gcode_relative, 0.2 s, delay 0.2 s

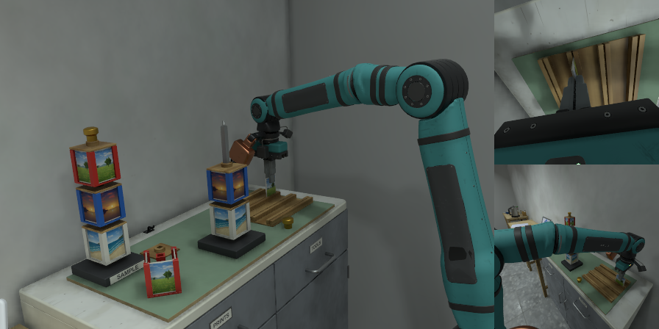R 619 -415 81, 0 0 -100, -92 38 0, 1. Camera 311 1012 520, 25 -93 -26, -97 -24 -6

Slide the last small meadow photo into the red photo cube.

G91 G1 X0.2 Y0.8 Z26.7 A0.1 B0.1 C0.0 S0.3
